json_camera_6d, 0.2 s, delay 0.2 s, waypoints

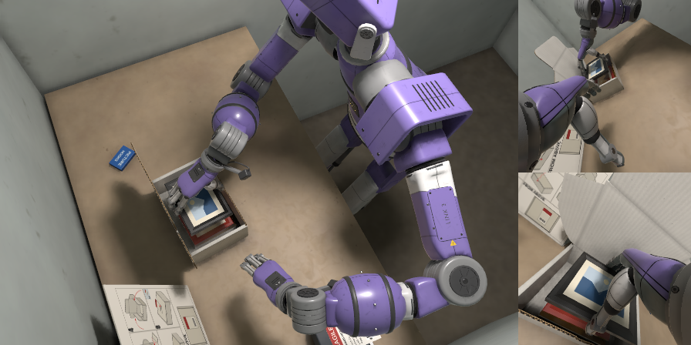R -159 72 1285, -3 46 89, -87 43 -26, 96, tips 14 -20 119, 21 111 122, 4 110 123, -12 110 120. L 32 258 1142, -3 41 91, 64 71 -29, 96, tips 15 24 116, 21 -118 117, 4 -119 118, -13 -119 114. Base. Camera 2092, 0 -44 -90
{"right": {"position": [-0.159, 0.072, 1.285], "rotation": [0.499, 0.775, -0.387, -0.866, 0.430, -0.256], "gripper": 0.096, "thumb": [0.014, -0.020, 0.119], "index": [0.021, 0.111, 0.122], "middle": [0.004, 0.110, 0.123], "ring": [-0.012, 0.110, 0.120]}, "left": {"position": [0.032, 0.258, 1.142], "rotation": [0.764, -0.578, 0.286, 0.644, 0.706, -0.294], "gripper": 0.096, "thumb": [0.015, 0.024, 0.116], "index": [0.021, -0.118, 0.117], "middle": [0.004, -0.119, 0.118], "ring": [-0.013, -0.119, 0.114]}, "base": [0.000, 0.000, 0.000]}

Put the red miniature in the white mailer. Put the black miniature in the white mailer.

{"right": {"position": [-0.160, 0.076, 1.293], "rotation": [0.499, 0.775, -0.387, -0.866, 0.429, -0.256], "gripper": 0.096, "thumb": [0.011, -0.006, 0.122], "index": [0.021, 0.094, 0.127], "middle": [0.005, 0.103, 0.124], "ring": [-0.012, 0.104, 0.122]}, "left": {"position": [0.032, 0.258, 1.143], "rotation": [0.764, -0.578, 0.286, 0.644, 0.706, -0.294], "gripper": 0.096, "thumb": [0.015, 0.024, 0.116], "index": [0.021, -0.118, 0.116], "middle": [0.004, -0.119, 0.118], "ring": [-0.013, -0.120, 0.114]}, "base": [0.000, 0.000, 0.000]}
